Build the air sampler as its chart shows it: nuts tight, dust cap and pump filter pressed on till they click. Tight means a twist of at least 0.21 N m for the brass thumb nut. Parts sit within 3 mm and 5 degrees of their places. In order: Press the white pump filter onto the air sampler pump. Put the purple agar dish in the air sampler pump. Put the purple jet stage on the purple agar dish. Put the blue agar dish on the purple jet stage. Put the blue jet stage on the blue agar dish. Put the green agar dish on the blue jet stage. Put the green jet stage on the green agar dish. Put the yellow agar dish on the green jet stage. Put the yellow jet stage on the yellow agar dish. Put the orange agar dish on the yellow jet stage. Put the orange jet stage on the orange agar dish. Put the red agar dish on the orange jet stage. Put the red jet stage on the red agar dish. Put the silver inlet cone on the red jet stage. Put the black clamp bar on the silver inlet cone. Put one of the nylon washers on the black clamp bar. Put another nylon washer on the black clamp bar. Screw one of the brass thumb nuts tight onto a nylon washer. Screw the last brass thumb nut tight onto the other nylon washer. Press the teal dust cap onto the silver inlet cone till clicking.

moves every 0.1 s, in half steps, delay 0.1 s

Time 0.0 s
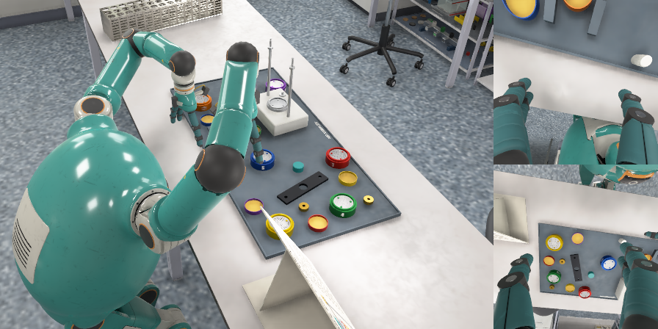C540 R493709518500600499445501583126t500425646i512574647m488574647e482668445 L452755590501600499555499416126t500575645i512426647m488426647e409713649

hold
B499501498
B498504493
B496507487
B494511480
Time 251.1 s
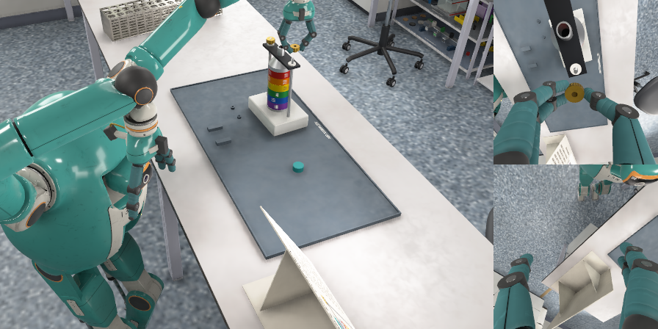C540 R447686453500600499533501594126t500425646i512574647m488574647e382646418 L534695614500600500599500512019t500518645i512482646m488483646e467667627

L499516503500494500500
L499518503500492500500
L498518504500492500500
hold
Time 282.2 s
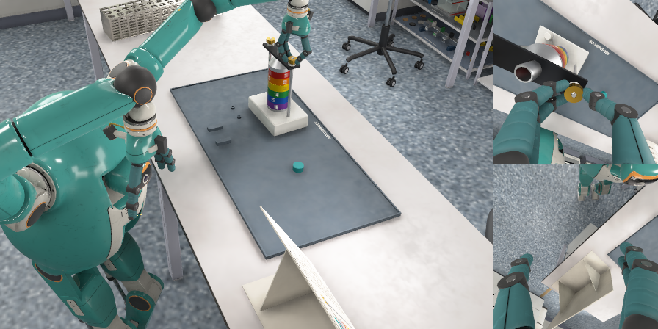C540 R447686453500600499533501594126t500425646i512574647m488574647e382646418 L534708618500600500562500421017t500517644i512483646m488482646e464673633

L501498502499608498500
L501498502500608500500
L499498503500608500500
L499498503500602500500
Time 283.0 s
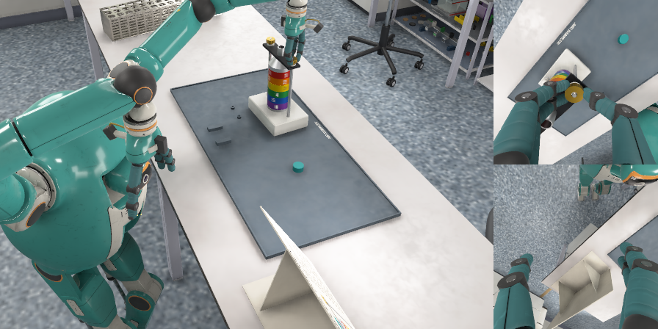C540 R447686453500600499533501594126t500425646i512574647m488574647e382646418 L533708618501600500457501410017t500517645i512483646m488483646e463674634

hold
Lt500483493i500514495m500514495
Lt500494498i500505499m500505499
L503498501500496500500t500501500i500499500m500499500
L503498501500488500500t500502500i500498500m500498500
L503500501500476500500t500502500i500496500m500496500
L502500499500446500500t500503500i500495500m500496500
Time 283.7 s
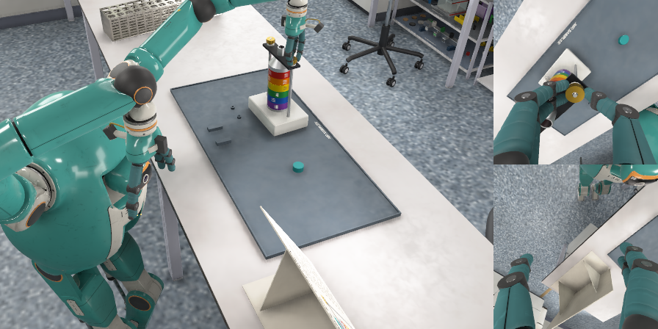C540 R447686453500600499533501594126t500425646i512574647m488574647e382646418 L534708618501600500463501407022t500521645i512482646m488481646e464674634

L502500499502418499500t500505500i500494500m500494500e501494497
L501500502502406499500t500505500i500495500
L501498502500404500500
L501500502500404500500
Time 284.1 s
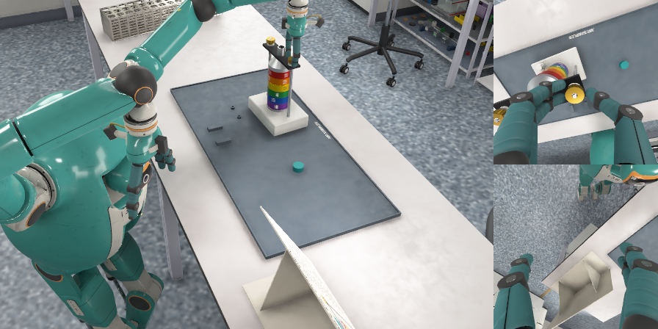C540 R447686453500600499533501594126t500425646i512574647m488574647e382646418 L534708618501600501522501403033t500526646i512476647m488476646e464673633

L503500501500410500500
L500500500500444500500
L500500500500480500500
hold
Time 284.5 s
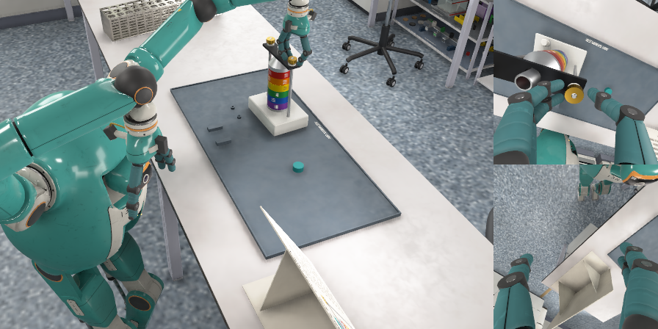C540 R447686453500600499533501594126t500425646i512574647m488574647e382646418 L534708619501600501568500427035t500527645i512475647m488475646e464673633

hold
Lt500496500i500504500m500503500
L500500500500504500500t500488500i500512500m500511500
L499500498500516500500t500488500i500512500
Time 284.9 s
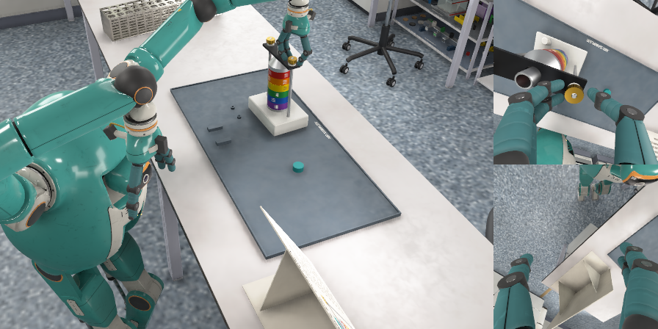C540 R447686453500600499533501594126t500425646i512574647m488574647e382646418 L534708619501600501568500426028t500523646i512478647m488478646e464673633

L499500498500530500500t500495500i500504500m500504500e494492499
L500500500500536500500t500495497i500503498m500504498
L500500500500534500500t500485492i500510495m500511495
L500502500500520500500t500476488i500517492m500518493
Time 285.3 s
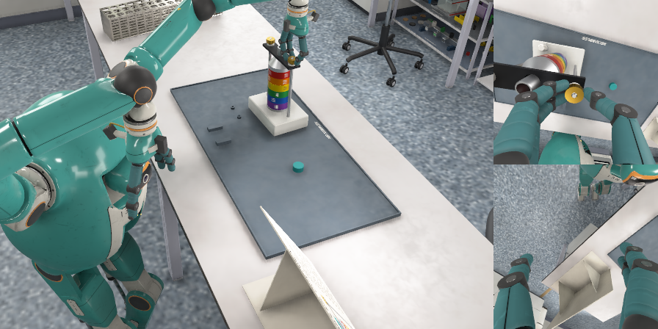C540 R447686453500600499533501594126t500425646i512574647m488574647e382646418 L534708618501600501548500412019t500518645i512483646m488481646e464672633

Lt500478489m500517493
Lt500477489i500518493m500519493
hold
L498498501500504500500t500480491i500515495m500516494
L498498501500524500500t500484494i500511497m500513496
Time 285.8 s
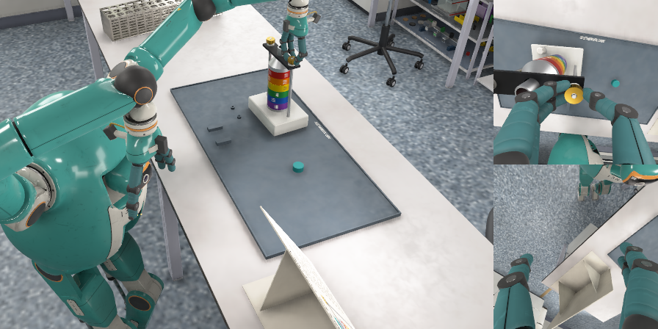C540 R447686453500600499533501594126t500425646i512574647m488574647e382646418 L534708618501600501546500411017t500517644i512484646m488482646e463672633

L498498501500548500500i500511496
L498498501500574500500
L498500501500596500500
L498500501500604500500t500482492i500512495m500513495
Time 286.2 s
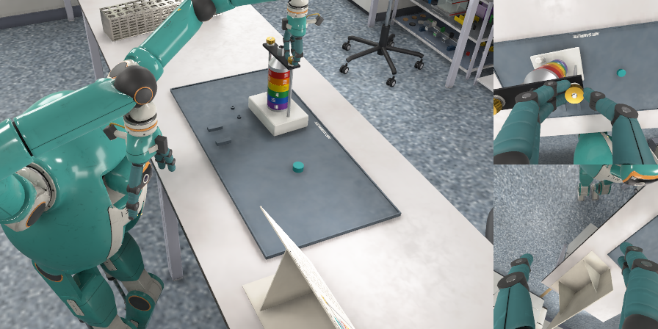C540 R447686453500600499533501594126t500425646i512574647m488574647e382646418 L534708618501600501504501400018t500518645i512484646m488482646e463673633

L497498502500606500500t500479490i500514494m500515494
L497498502498606501500t500477489i500516494m500517494
L497500502498600501500t500476488i500517493m500517493
L499498503500562500500
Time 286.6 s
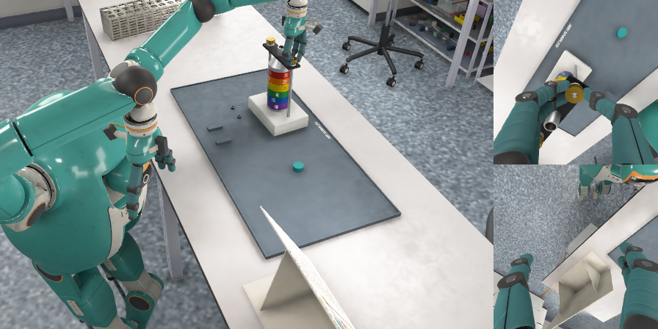C540 R447686452500600499533501594126t500425646i512574647m488574647e382646418 L534708618501600500432501427017t500518645i512484646m488483646e463674634

L499498503500522500500
hold
L499498503500502500500
hold
L499498503500504500500e496492498
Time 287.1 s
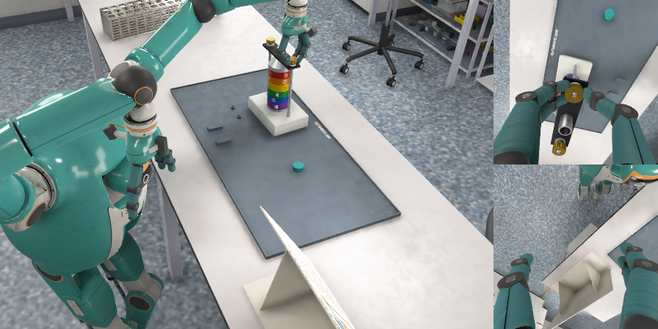C540 R447686452500600499533501594126t500425646i512574647m488574647e382646418 L533708618501600500419501441017t500518645i512484646m488483646e463674634

L499498503500524500500
L499498503500546500500
L499498503500558500500
L501498502500560500500
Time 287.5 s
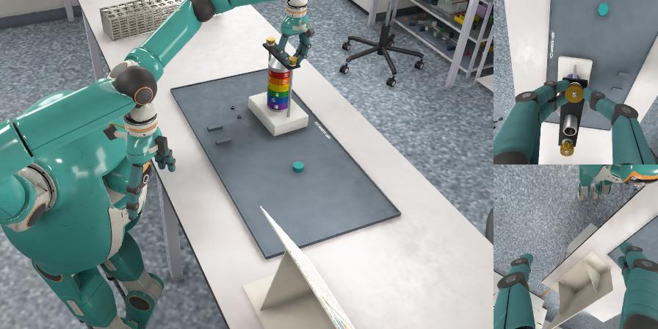C540 R447686453500600499533501594126t500425646i512574647m488574647e382646418 L533708619501600501408501460017t500517645i512482646m488484645e463674634

L502498499500540500500i500520492m500513495
hold
Lt500477489i500522491m500511495
hold
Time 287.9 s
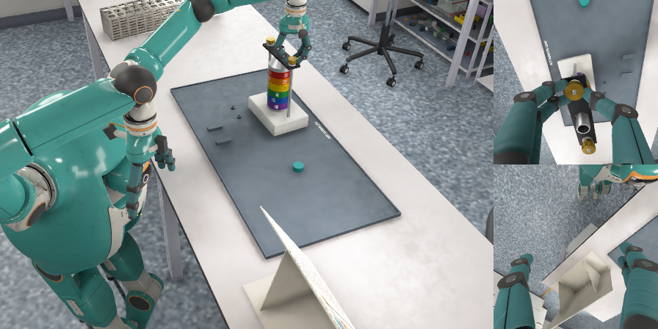C540 R447686453500600499533501594126t500425646i512574647m488574647e382646418 L533708619501600501402501482017t500517645i512481646m488487645e463674634

Lt500482492i500517494m500508497
Lt500494498i500506498m500503499
L503498493501498497500t500501500i500499500m500499500
L503500493501490497500t500502500i500498500m500498500
L503500493499478498500t500503500i500497500m500497500
L501500494500450500500t500503500i500496500m500497500
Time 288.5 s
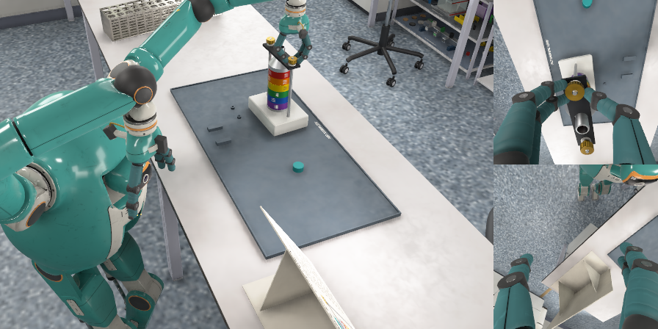C540 R447686453500600499533501594126t500425646i512574647m488574647e382646418 L533708619502600501404502474023t500521645i512479647m488483646e463674635

L501500494500424500500t500506500i500496500m500492500
L501500497499416498500i500497500m500491500
L502500499499424498500m500491500
L500500500500454500500m500496501
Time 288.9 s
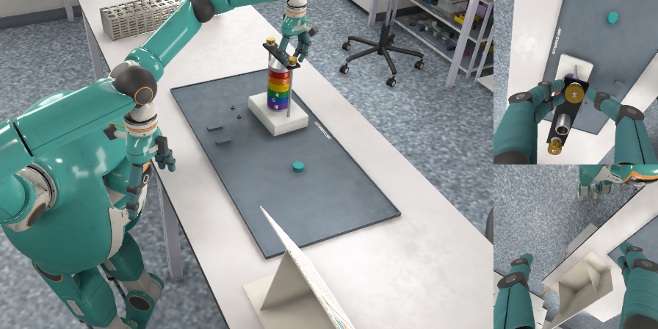C540 R447686453500600499533501594126t500425646i512574647m488574647e382646418 L533708618502600501433502425034t500526645i512475647m488475646e463674634

L500500500m500500501
hold
hold
Lt500497501i500504500m500504500
L500500500500504500500t500489501i500512500m500512500
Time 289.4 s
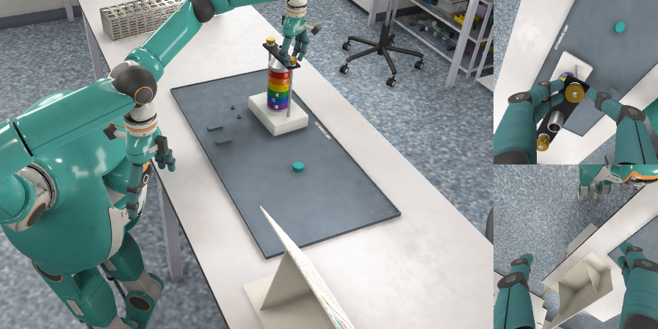C540 R447686453500600499533501594126t500425646i512574647m488574647e382646418 L533708618502600501439502421034t500526645i512475647m488475647e463674634

L500500500500516500500t500489500i500512500m500512500
L500500500500530500500t500497499i500502499m500503499e499494498
L500500500500542500500t500490496i500507497m500507497
L500500500500546500500t500480491i500514494m500514494
